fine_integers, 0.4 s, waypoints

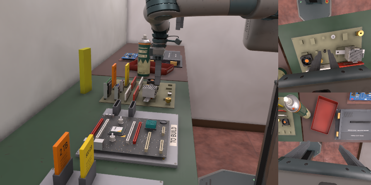R 475 -298 270, 0 0 -100, 0 -100 0, 128. L 501 150 51, 0 0 -100, -13 99 0, 27. Base. Camera 265 1342 411, 25 -91 -33, -96 -27 3
47461,-29761,27011,-31407,8,35,12800,50093,15027,5120,1975,-31334,-65,2748,0,0,0

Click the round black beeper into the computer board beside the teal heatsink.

47464,-29741,27006,-31413,5,48,12800,50147,15188,2659,1971,-31336,-53,2748,0,-6,-3
